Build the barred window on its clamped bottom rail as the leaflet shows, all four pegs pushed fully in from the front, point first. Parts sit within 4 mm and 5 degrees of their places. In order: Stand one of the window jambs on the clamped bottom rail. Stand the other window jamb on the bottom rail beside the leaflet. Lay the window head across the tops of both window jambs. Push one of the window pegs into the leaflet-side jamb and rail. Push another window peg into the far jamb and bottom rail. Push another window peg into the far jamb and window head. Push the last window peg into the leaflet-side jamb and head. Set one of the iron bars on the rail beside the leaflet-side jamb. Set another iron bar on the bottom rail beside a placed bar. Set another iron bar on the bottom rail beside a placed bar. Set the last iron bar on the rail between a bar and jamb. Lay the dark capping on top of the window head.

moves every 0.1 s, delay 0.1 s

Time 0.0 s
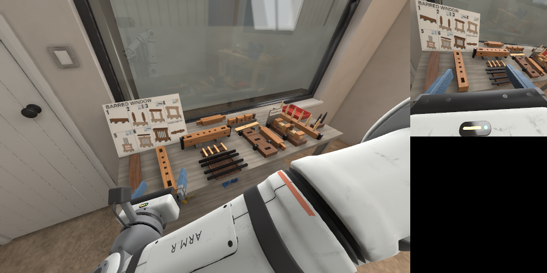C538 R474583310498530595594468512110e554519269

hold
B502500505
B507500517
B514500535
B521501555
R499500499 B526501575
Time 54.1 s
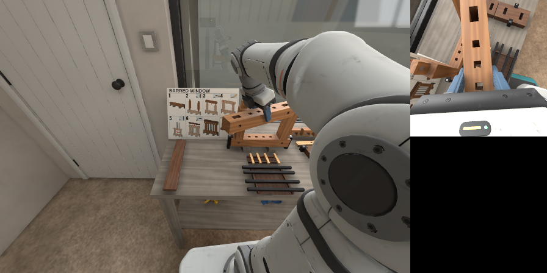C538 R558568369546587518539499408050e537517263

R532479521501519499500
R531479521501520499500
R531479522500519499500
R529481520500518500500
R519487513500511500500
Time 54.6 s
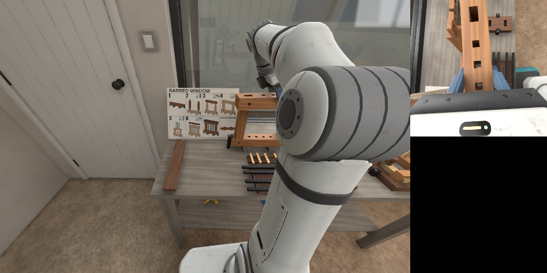C538 R573557381550586502506499400050e538519284

hold
hold
R499499499
R500500503
R500500516
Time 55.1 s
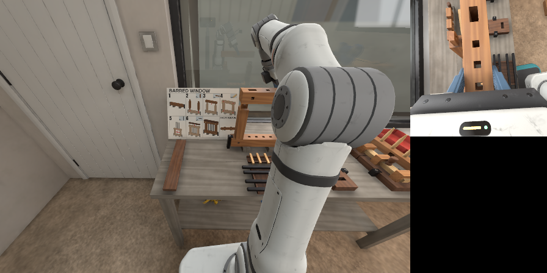C538 R577556383550586499499499400050e539520292

R500500531
R500502540500501499500
R500503538
R500508525
R501513513
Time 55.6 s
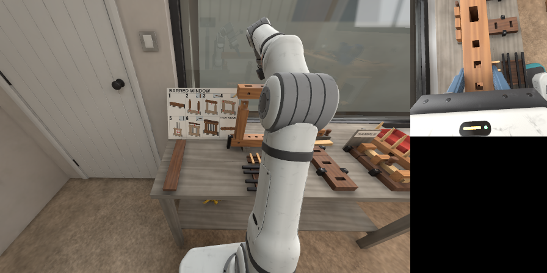C538 R577557399551586498498499400050e540526307

R500510502
hold
hold
R500498500
hold
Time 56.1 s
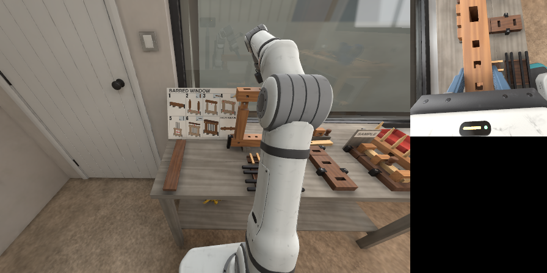C538 R577561400551586498498499400050e540527309

R500501500
R500503499
R500505499
R500505499
R500504499
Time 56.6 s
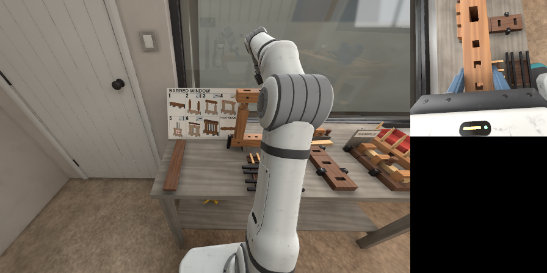C538 R577563400551586498498499400050e540527309

R500504500
R500505500
R500505500
R500505500
R500504499
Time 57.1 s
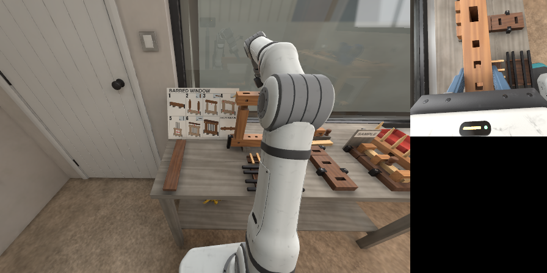C538 R577566400551586498498499400050e540527309

R500505499
R500504500
R500504500
R499505500
R500505499
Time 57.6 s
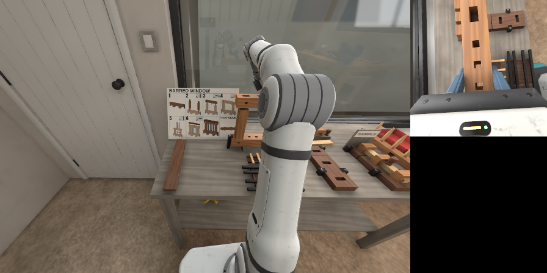C538 R577569400551586498498499400050e540526308

R500505500
R500504500
R500505500
hold
R500502500
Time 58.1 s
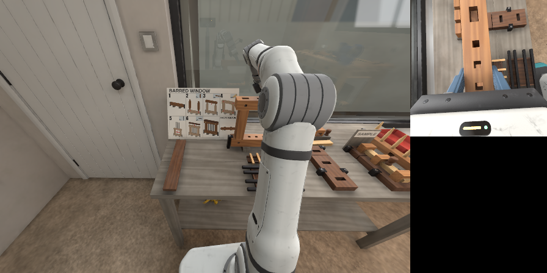C538 R577571400551586499498499400050e540526308

R500502500500500500500
hold
R500499500
hold
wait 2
R500499500500500500520
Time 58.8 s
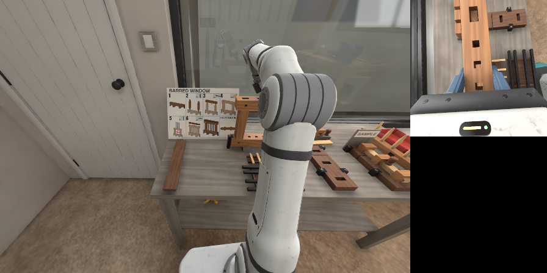C538 R577571400551586499498499400050e540526308

R500500500
hold
hold
R500500500500500500460
R496488499500501500460
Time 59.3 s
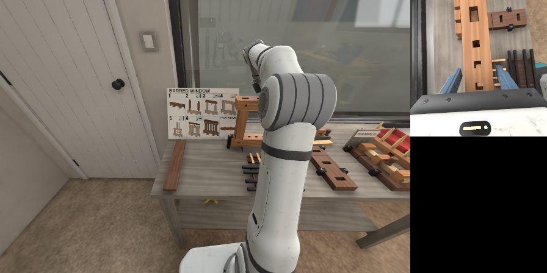C538 R577571400551586499498499400070e540526308

R489469498501502501460
R486461494504505503460
R489467489507510506468
R493476486508514508500
R494481485509516509500
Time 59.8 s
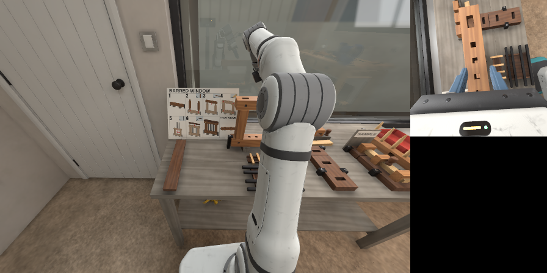C538 R572559398547588499491504400040e539526307

R495482485509516509500
R495482485509515509500
R495483485509515509500
R495485486509515509500
R495489485509515509500
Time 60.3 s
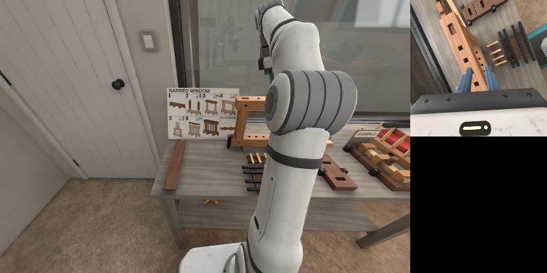C538 R570549391533594503463516408026e541523301

R494495486509515509500
R494500486509516509500
R495505487509516509500
R495512487509515509500
R495518486509515509500
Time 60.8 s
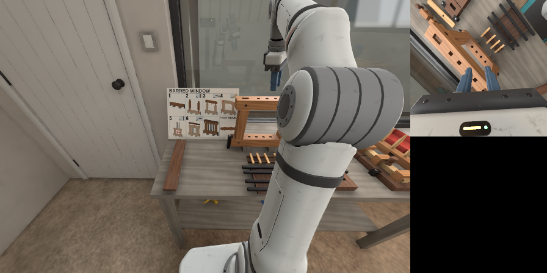C538 R567547384520597511437521426026e541520290

R495524486509515509500
R495529487509515509500
R495535487510515509500
R495541487510515509500
R496547487509515509500
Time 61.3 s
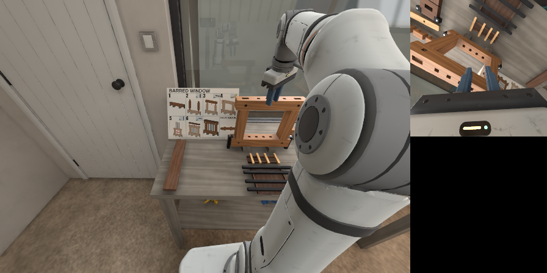C538 R564561377509597522416520449026e538517273

R496551487509515509500
R495553487509514508500
R495553487509514508500
R496554488509515509500
R497555488509515509500
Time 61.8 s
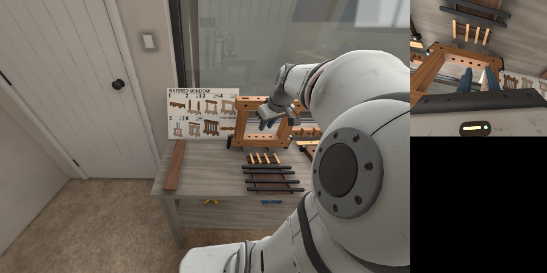C538 R562586370503593536404512476026e535517260

R497554489508514508500
R497554491507512507500
R498552497505509506500
R499548503502505504500
R500535506500502502500
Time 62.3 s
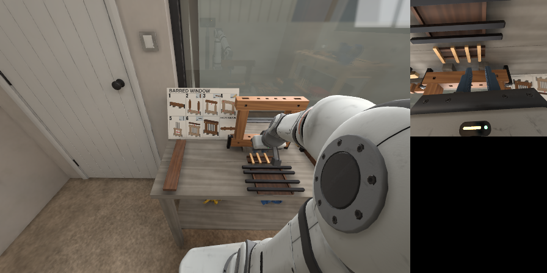C538 R561614366500588548400500500026e534517260

R500517503
hold
hold
hold
hold
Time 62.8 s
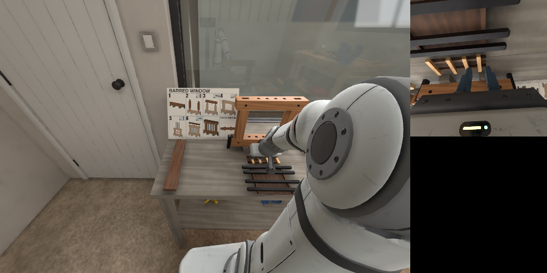C538 R561623367499588548400498502026e537517267

R499514502
R498528505500501500500
R499532506
R500522504
R500511501
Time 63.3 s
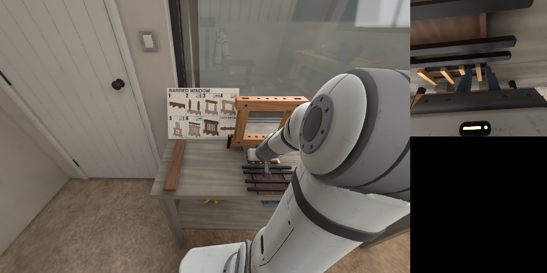C538 R560633369500588548400498503026e539517274

hold
hold
R500500500500500500474
hold
hold
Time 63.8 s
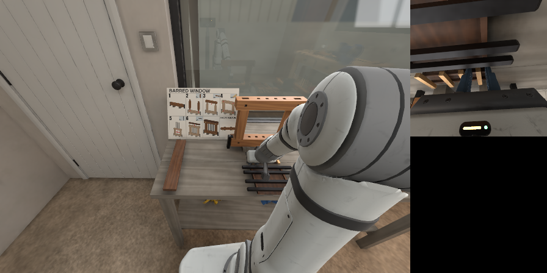C538 R560635369500588548400498503024e540518277

hold
hold
hold
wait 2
R492485499
R482473500
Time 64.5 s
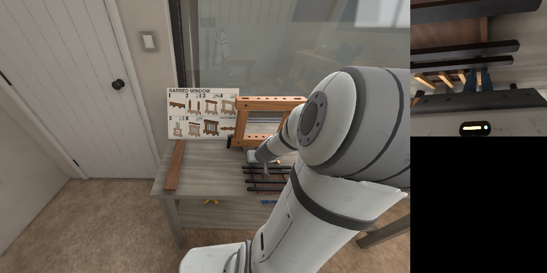C538 R560635369500588548400498503009e540518277

R470473506
R464484514500499500500
R471492521
R484496522
R495499515
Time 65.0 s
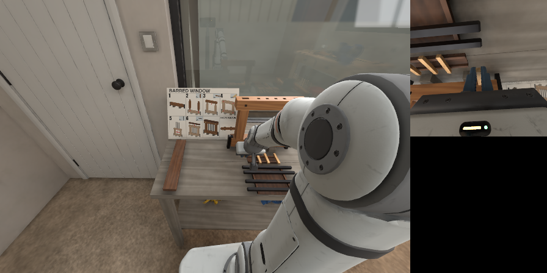C538 R547625373501588548400500502009e537517271

R498499506
hold
hold
hold
R500500502
R501501504
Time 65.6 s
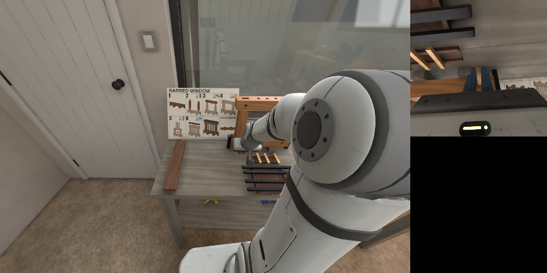C538 R546625377500588548400499502009e537517274

R501501506
R501500506
R500499506
R500500506
R500500506
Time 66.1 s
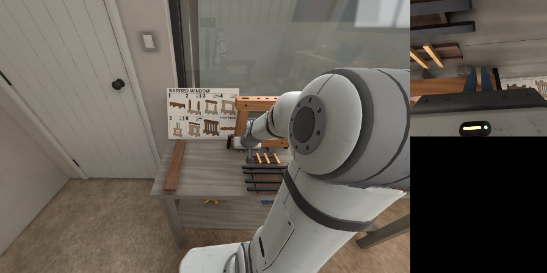C538 R546625380500588548400499502009e538518277

R501500507
R501500507
R501500506
R501500506
R501500506
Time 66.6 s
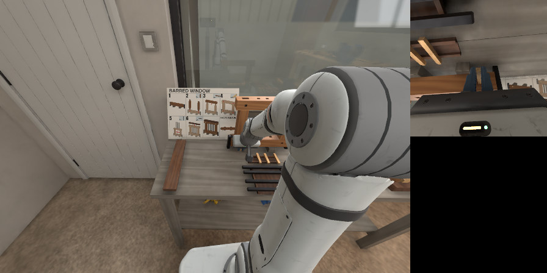C538 R546625383500588548400499502009e538518280

R501500506
R501500506
R501500507
R501500506
R501500506
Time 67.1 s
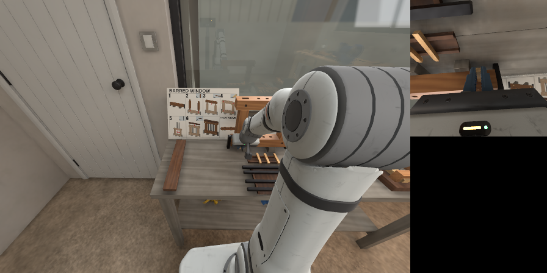C538 R546625386500588548400499502009e538518282

R501500506
R501500507
R501500506
R501500506
R501500507
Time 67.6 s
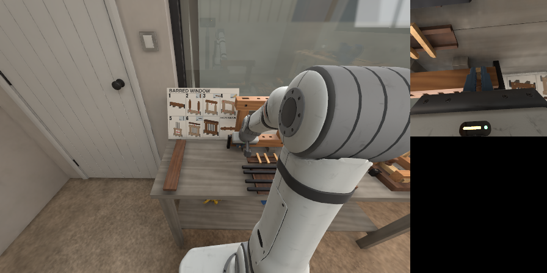C538 R546625389500588547400499502009e539519285

R501500506
hold
R500500500
hold
hold
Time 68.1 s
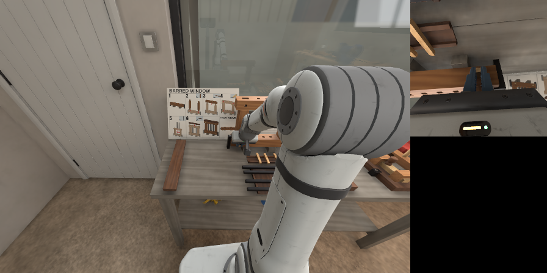C538 R546625390500588547400499502009e539519286

hold
hold
hold
R501500500500500500517
hold
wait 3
